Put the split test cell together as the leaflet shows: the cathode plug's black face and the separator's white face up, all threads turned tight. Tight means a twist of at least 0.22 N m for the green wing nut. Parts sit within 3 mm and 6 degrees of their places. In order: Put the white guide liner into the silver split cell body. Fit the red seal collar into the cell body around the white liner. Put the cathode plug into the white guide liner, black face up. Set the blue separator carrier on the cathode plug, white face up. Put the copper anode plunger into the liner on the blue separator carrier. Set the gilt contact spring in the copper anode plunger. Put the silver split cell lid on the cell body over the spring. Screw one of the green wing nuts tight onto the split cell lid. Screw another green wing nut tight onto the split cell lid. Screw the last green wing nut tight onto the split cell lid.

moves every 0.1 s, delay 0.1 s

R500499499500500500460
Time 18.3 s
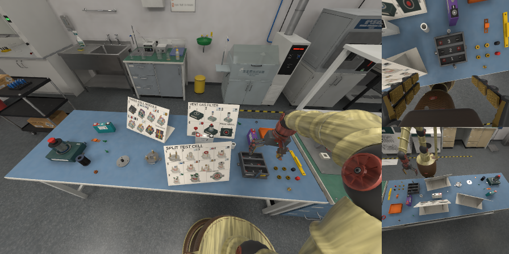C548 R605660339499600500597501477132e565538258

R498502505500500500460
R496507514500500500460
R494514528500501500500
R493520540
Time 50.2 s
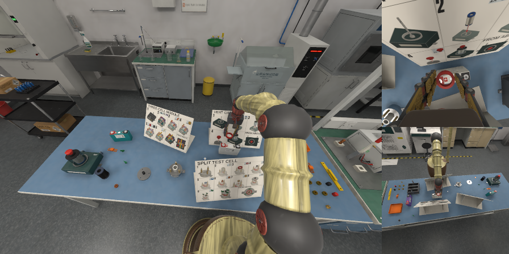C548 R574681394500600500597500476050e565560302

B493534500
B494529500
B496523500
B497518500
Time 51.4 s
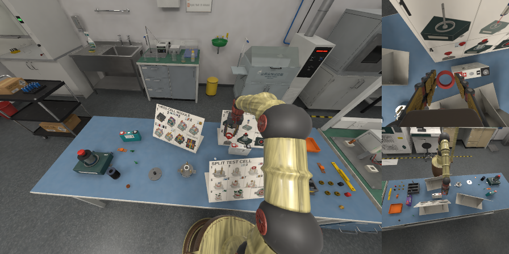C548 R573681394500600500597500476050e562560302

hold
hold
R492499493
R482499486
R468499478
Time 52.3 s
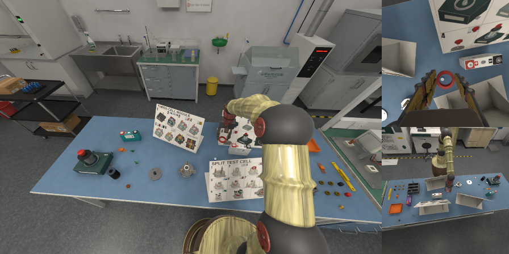C548 R558681384501600501597499475050e555555295

R454501469
R454501469499501501500
R453501468
R453501468500501501500
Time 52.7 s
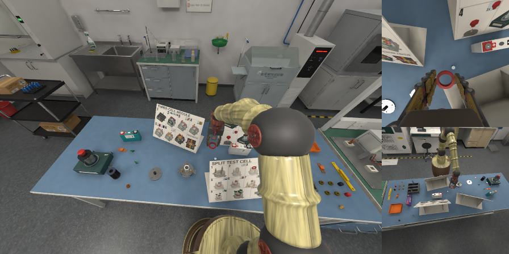C548 R539682372501600500597499474050e548551287

R453502468
R453504468
R453507468499501501500
R454512470
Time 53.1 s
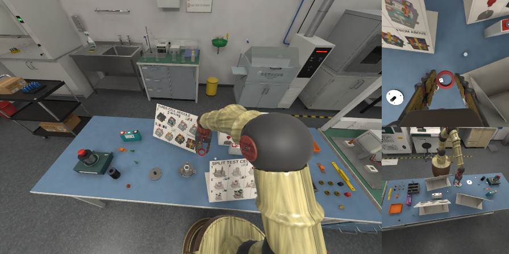C548 R520684360501600501596499474050e541548281

R456517471
R462524475
R470529479500501502500
R482528486
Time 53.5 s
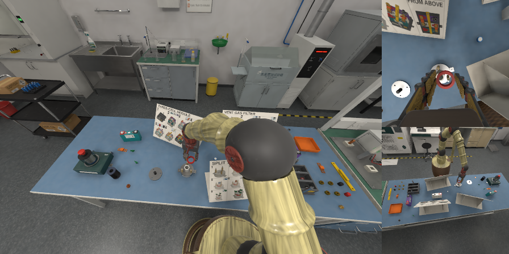C548 R502691349501600500596499473050e533550279

R492520493
R498510497
hold
hold
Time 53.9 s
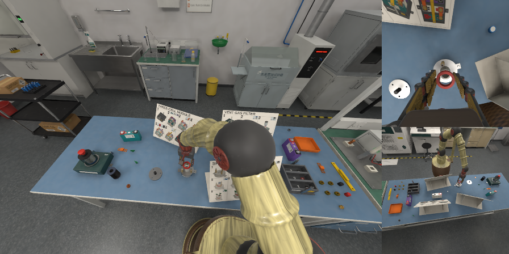C548 R497700345500600500596500472050e529553282

hold
hold
R501505500
R502512500
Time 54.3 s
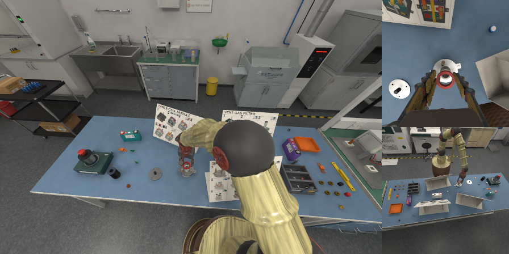C548 R497700345500600500596500472050e529553282

R502515500
R501511500
R501506498
R501501498
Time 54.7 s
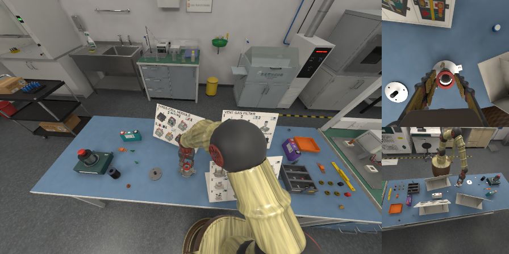C548 R497706346500600500596500472050e528556285

hold
hold
hold
hold
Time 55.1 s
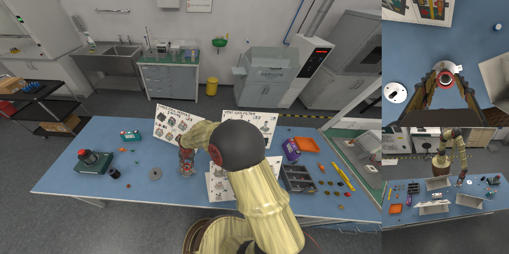C548 R497706346500600500596500472050e528556285

R501500499
R501502498
R501503498
R500503499
hold
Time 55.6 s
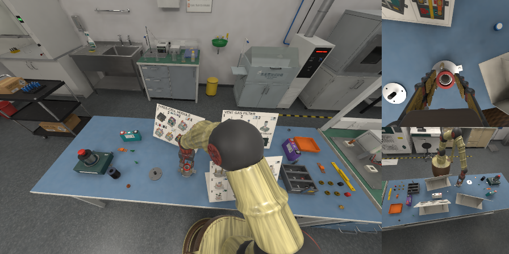C548 R497708346500600500596500472050e528557286

hold
hold
hold
R501508498
R501517499
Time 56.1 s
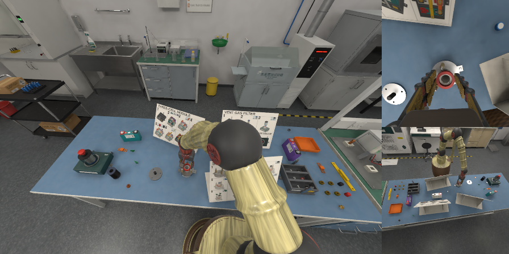C548 R497708346500600500596500472050e527557286

R501521499
R500516500
R501508498
R501502497
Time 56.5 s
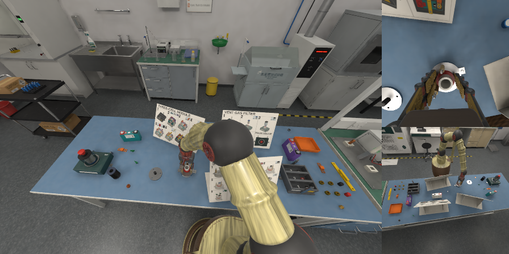C548 R497716346500600500596500472050e525562290

hold
hold
hold
hold
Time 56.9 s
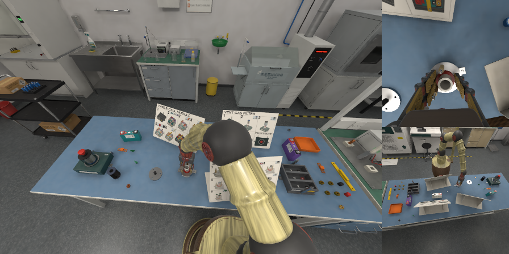C548 R497717346500600500596500472050e525562291

hold
R501499500
hold
hold
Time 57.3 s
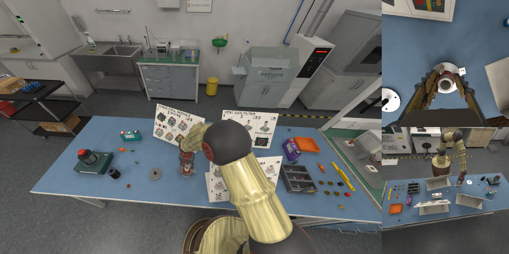C548 R497717346500600500596500472050e525562291

hold
R500499499500500500510
R500499499500500500507
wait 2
R501498499
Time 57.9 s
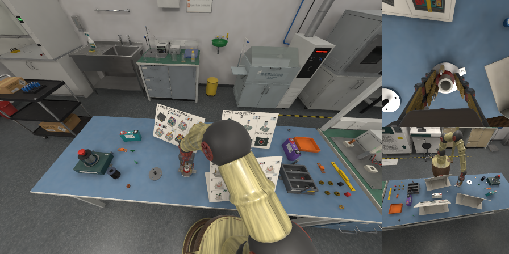C548 R497717346500600500596500472052e525562291

hold
hold
hold
R501486499
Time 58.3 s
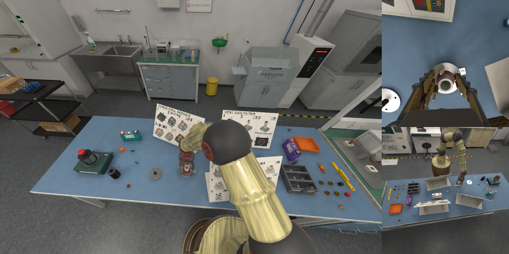C548 R497717346500600500596500472057e525562291

R501473499500500500483
R501459499
R504455499500501500500
R514453507
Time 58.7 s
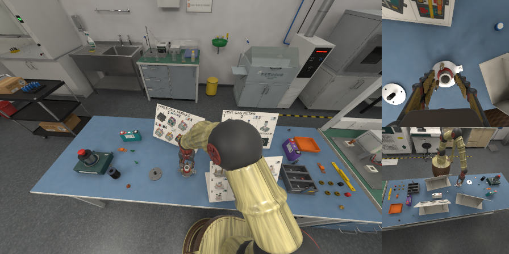C548 R497706346500600500596500472057e527557286

R526456513
R538462520
R545468523
R549474525500501499500
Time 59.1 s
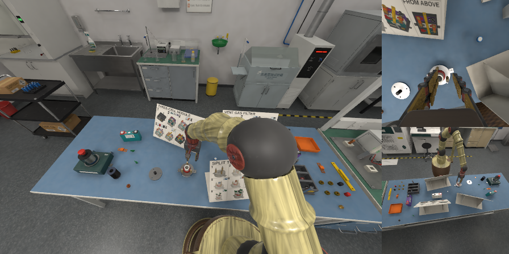C548 R508690352499600500596501471040e535550280

R551477525500501499500
R552480526500501499500
R552481527
R552483527500501499500
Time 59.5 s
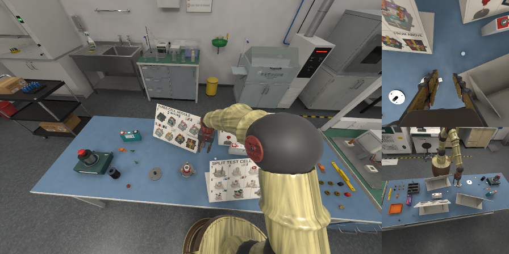C548 R528681363499600500595501470040e543547280

R552483527
R553484526
R553484526
R553483527500501499500
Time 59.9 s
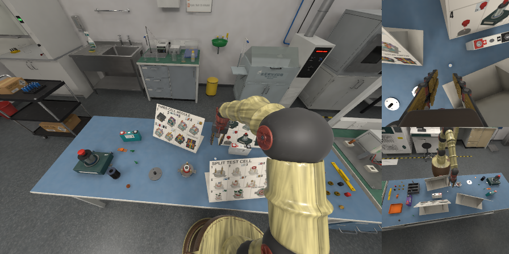C548 R548675373499600500595501469040e551548284

R552484527
R552484527
R552484526501501499500
R552483526
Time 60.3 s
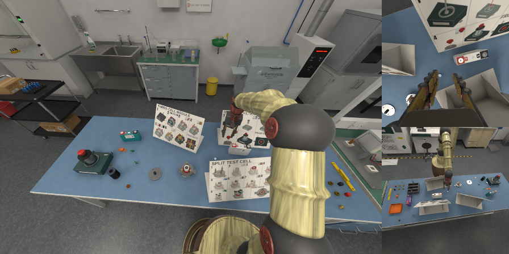C548 R568669385499600499595501469040e559551291

R552483526
R552484526
R551485526500501499500
R550485526
